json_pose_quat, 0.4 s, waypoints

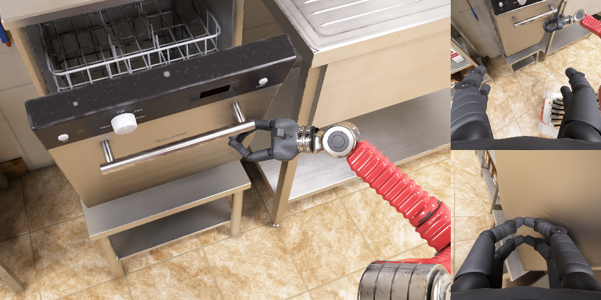R 439 -587 744, 93 11 -36, 29 -82 50, 0, tips 18 -10 146, 18 3 146, -18 3 145, -18 -9 146. L 440 36 1017, 21 -77 -60, -97 -24 -5, 126, tips 18 74 147, 18 -74 147, -18 -74 147, -18 74 147. Camera 221 29 1592, 22 -55 -81, -92 -39 2
{"right": {"position": [0.439, -0.587, 0.744], "rotation": [0.123, 0.776, 0.275, 0.554], "gripper": 0.000, "thumb": [0.018, -0.010, 0.146], "index": [0.018, 0.003, 0.146], "middle": [-0.018, 0.003, 0.145], "ring": [-0.018, -0.009, 0.146]}, "left": {"position": [0.440, 0.036, 1.017], "rotation": [0.260, 0.697, -0.561, 0.363], "gripper": 0.126, "thumb": [0.018, 0.074, 0.147], "index": [0.018, -0.074, 0.147], "middle": [-0.018, -0.074, 0.147], "ring": [-0.018, 0.074, 0.147]}}

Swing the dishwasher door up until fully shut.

{"right": {"position": [0.490, -0.640, 0.773], "rotation": [0.092, 0.825, 0.224, 0.511], "thumb": [0.018, -0.007, 0.145], "index": [0.018, 0.002, 0.145], "middle": [-0.018, 0.005, 0.144], "ring": [-0.018, -0.005, 0.145]}, "left": {"rotation": [0.260, 0.697, -0.561, 0.362]}}
